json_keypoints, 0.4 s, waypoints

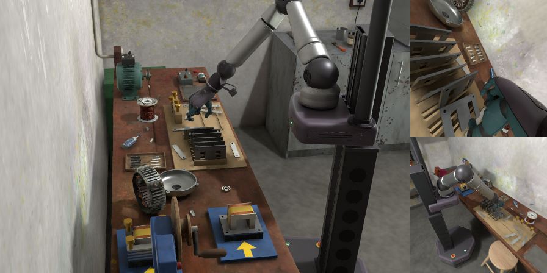R 494 -218 102, 10 -23 -97, 82 57 -5, 35, tips 16 11 115, 16 79 112, 6 43 74, -10 40 66, -21 39 60. Base. Camera 387 1650 994, 4 -89 -46, -100 -5 2
{"arm": {"points": [482.1, -190.5, 218.2, 471.8, -234.3, 103.6, 517.0, -202.5, 100.8], "thumb": [16.3, 11.0, 115.1], "index": [15.6, 79.3, 111.8], "middle": [6.1, 43.3, 74.1], "ring": [-9.9, 39.9, 66.1], "little": [-21.3, 38.6, 60.1]}, "base": [0.0, 0.0, 0.000]}

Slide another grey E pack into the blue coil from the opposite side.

{"arm": {"points": [472.2, -212.7, 219.1, 488.5, -245.6, 102.5, 501.2, -201.0, 100.9], "thumb": [16.0, 18.7, 108.2], "index": [16.8, 73.8, 107.3], "middle": [6.1, 43.3, 72.0], "ring": [-9.9, 40.9, 64.1], "little": [-21.3, 39.6, 58.2]}, "base": [0.1, -0.4, -0.001]}
